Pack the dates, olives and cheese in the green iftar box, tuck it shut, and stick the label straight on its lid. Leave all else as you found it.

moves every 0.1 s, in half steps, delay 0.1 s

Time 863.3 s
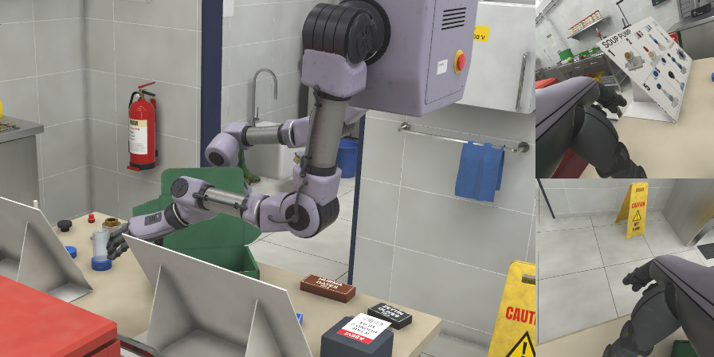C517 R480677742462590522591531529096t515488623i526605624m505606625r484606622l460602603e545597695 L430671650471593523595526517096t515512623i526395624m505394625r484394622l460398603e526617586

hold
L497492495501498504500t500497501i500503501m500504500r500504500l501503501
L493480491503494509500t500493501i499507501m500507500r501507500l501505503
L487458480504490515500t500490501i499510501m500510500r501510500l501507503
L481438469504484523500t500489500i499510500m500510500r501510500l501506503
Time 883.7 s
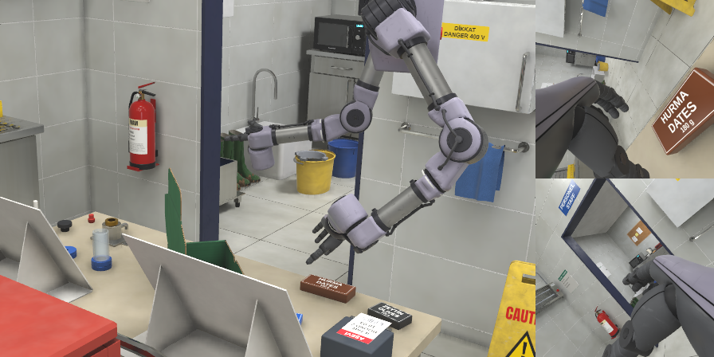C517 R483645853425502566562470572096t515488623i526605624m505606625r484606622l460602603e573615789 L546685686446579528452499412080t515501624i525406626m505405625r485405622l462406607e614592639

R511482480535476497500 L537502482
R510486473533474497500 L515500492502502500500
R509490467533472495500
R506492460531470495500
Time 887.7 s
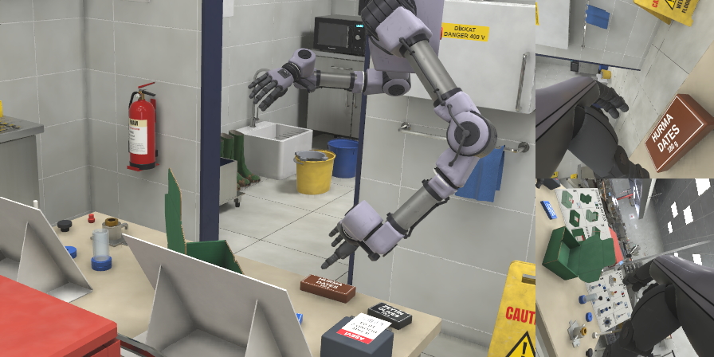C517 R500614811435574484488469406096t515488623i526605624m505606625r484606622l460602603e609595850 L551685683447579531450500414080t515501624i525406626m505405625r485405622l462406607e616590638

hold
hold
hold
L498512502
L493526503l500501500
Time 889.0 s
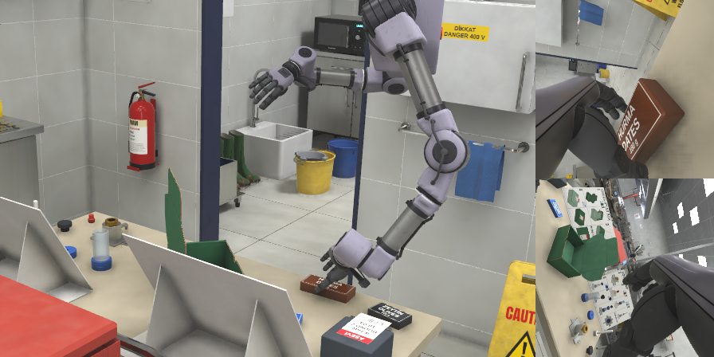C517 R500613811435574485488471405096t515488623i526605624m505606625r484606622l460602603e609595850 L546704686447579531450500414070t515493625i525409626m505408625r485408622l463409608e606603650

hold
hold
hold
L500502500t500499500m500502500l501505501
Lt500496500i500504500m500505500r500504500l502509501
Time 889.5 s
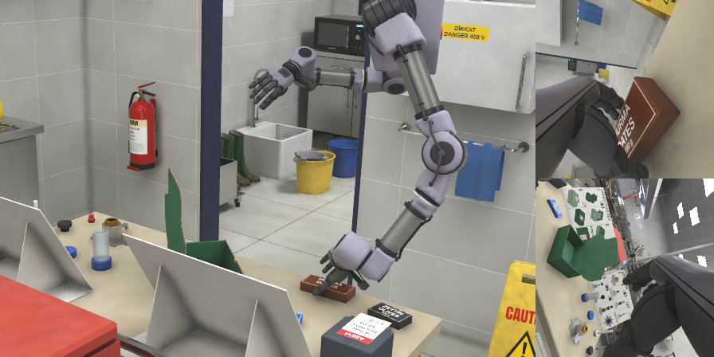C517 R500613811435574485488470405096t515488623i526605624m505606625r484606622l460602603e609595850 L546705686447579531450500414074t515498625i525409626m505409625r485408622l463409608e605604651

Lt500492500i499507500m500508500r501508500
Lt500490500i499511500m500510500r501510500l501505500
Lt500490500i499511500m500505500r501510500l501505500
Lt500503500i500504500m500505500r500504500
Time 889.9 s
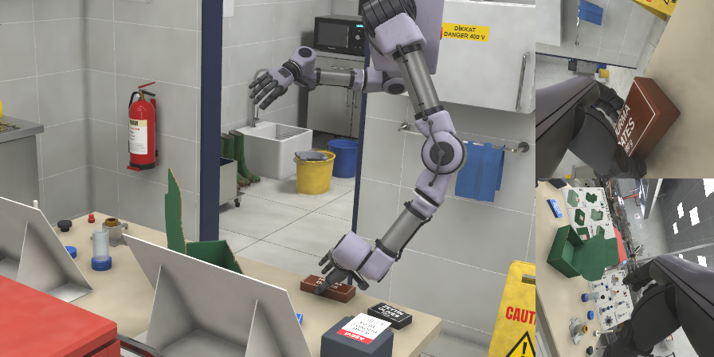C517 R500613811435574485488470405096t515488623i526605624m505606625r484606622l460602603e609595850 L546705686447579531450500414057t515489625i524417626m505418626r486417622l465419609e605604651

Lm500501500r500504500
Lt501494499i500503499m500502499r500504500l500502500
Lt501483498i499507499m500503499
Lt501478497i499510499m500505499
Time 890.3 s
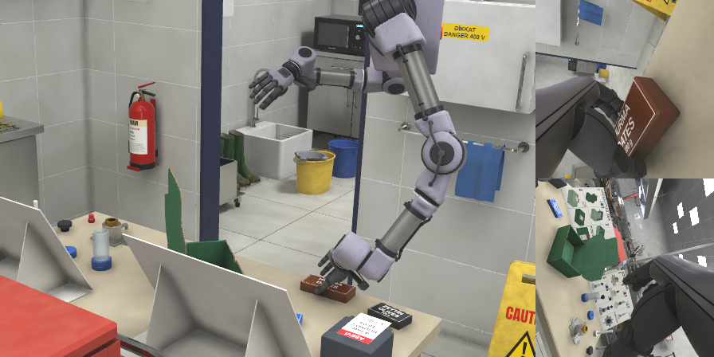C517 R500613811435574485488470405096t515488623i526605624m505606625r484606622l460602603e609595850 L546705686447579531450500414055t515490624i524420625m505419625r487423622l466423609e605604651

Lt501481498i499510499m500506499
Lt501480498i499513499m500509499r500503500l501503500
hold
Lt501480497r500504499
Lr500504499
L500498498
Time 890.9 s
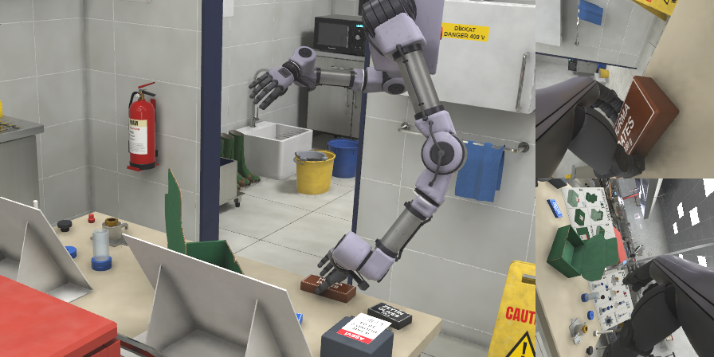C517 R500613811435574485488470405096t515488623i526605624m505606625r484606622l460602603e609595850 L546705686447579531450500413053t515488625i523420625m505420626r487425622l466426609e605604651

L501492496
L503482496
L507462493498502500500
L510442489498502502500
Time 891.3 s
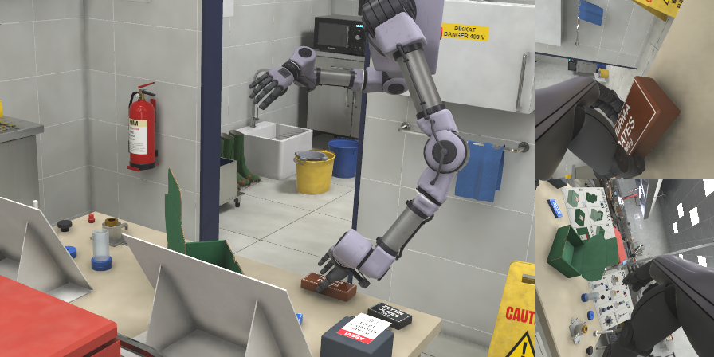C517 R500613811435574485488470405096t515488623i526605624m505606625r484606622l460602603e609595850 L547701685447579531450500414053t515488624i523421626m505420626r487425622l466426609e608601648

L506428489
L497424493500498502500
L471432502497496504500
L446442508493494503500
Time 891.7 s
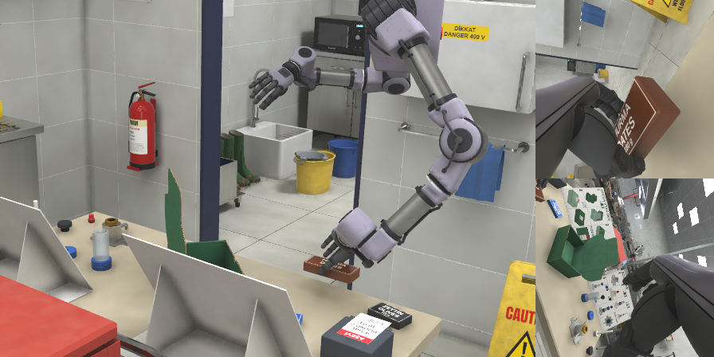C517 R501613811435574485488470405096t515488623i526605624m505606625r484606622l460602603e609595850 L544685684445579528451497413053t515488624i523421626m505420626r487425622l466426609e613593639

L419456511493492505500
L405464513493488507500
L399470514493484509500
L398474516495480507500
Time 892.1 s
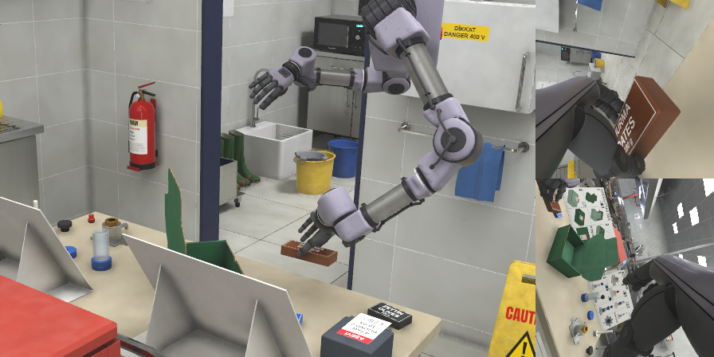C517 R500613811435574485488470405096t515488623i526605624m505606625r484606622l460602603e609595850 L528679686440578520458491410053t515488624i523421626m505420626r487425622l466426609e606595637

L394480516497476508500
L395486514497470506500
L397490514499468504500
L397490514504466503500
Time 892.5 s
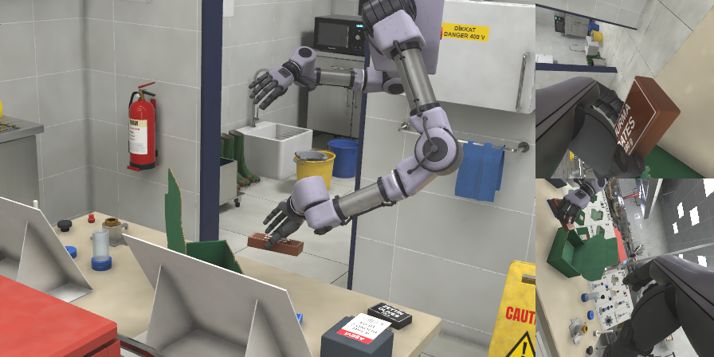C517 R500613811435574485488471405096t515488623i526605624m505606625r484606622l460602603e609595850 L506676689435576506477487403053t515488624i523421626m505420626r487425622l466426609e597602641

L399494514506464501500
L403502513506464499500
L405508511506464499500
L405512511509464497500
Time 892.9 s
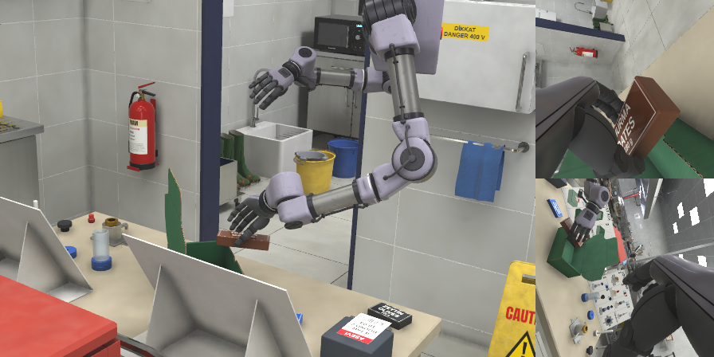C517 R500613811434574485488471405096t515488623i526605624m505606625r484606622l460602603e609595850 L485676691436576492502492400053t515488624i523421626m505420626r487425622l466426609e585609649

L409510514511466496500
L419506515511470498500
L437502514508476499500
L460502512506484499500
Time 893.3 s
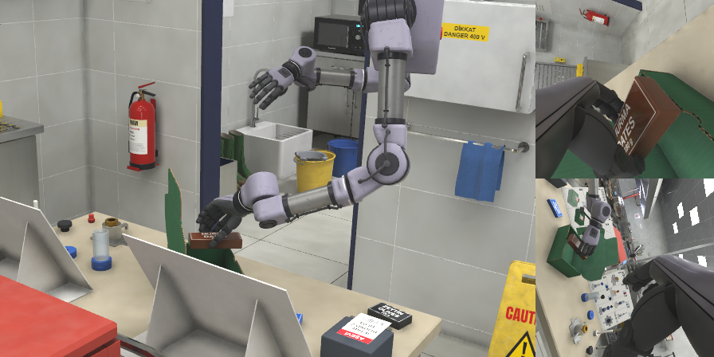C517 R500613811434574485488471405096t515488623i526605624m505606625r484606622l460602603e609595850 L467678694440578484525499403053t515488624i523421626m505420626r487425622l466426609e573614658

L481500505
hold
hold
hold
L498510500
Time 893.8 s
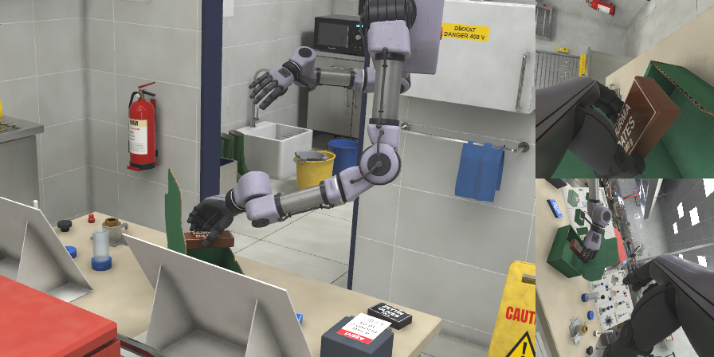C517 R500613811435574485488470405096t515488623i526605624m505606625r484606622l460602603e609595850 L466678695441579483527500404053t515488624i523421626m505420626r487425622l466426609e571614659

L494524499
L488540498
L486552498
L488564498
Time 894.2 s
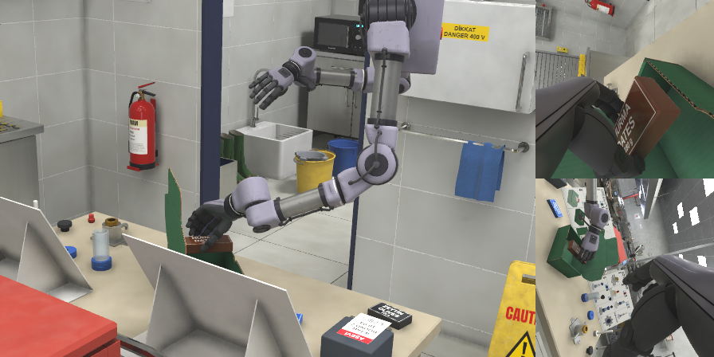C517 R500613811435574485488470405096t515488623i526605624m505606625r484606622l460602603e609595850 L464684694441579484527500404053t515488624i523421626m505420626r487425622l466426609e567615664

L490566498
L494562499
L496554499
L500544500
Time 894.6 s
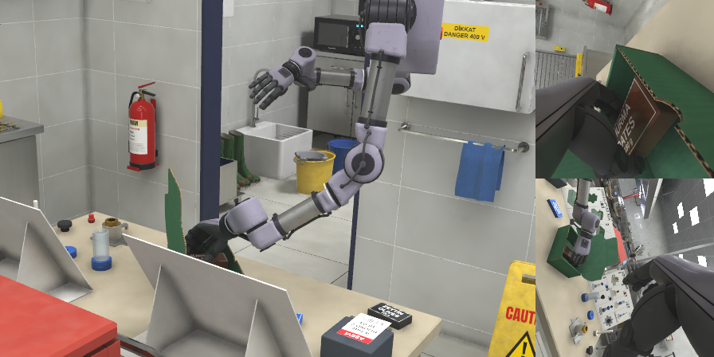C517 R500613811435574485488471405096t515488623i526605624m505606625r484606622l460602603e609595850 L462699694440579484527500404053t515488624i523421626m505420626r487425622l466426609e560616672

L500534500
L500524500
L500514500t501484498i500509499m500506499r500502500
L500506498t500495500i500503500m500502500r500501500
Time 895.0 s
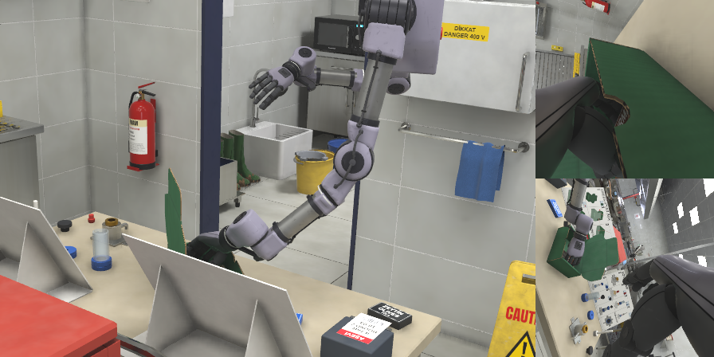C517 R500613811435574485488471405096t515488623i526605624m505606625r484606622l460602603e609595850 L462704694440579484527500404053t515488624i523421625m505420626r487425622l466426609e557616675

Lt500501500i500499500m500499500r500499500
Ll500499500
Li500499500m500499500r500498500l500498500
Lt500501500i500499500m500499500r500498500
Lt500503500i500497500m500497500r500496500l499496500
Lt500506500i501492500m500494500r499492500l498492500
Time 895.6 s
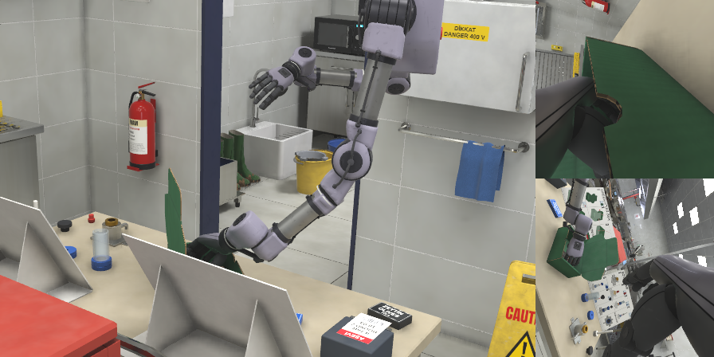C517 R500613811435574485488470405096t515488623i526605624m505606625r484606622l460602603e609595850 L462704694440579483527500404058t515491625i524419625m505418626r486422622l466424609e557616675

Li501490500m500493500r499488500l498488500
L500502502500500498500t500503500i501490500r499491500l499493500
Li501492500
Lt500499500i501494499l500498500
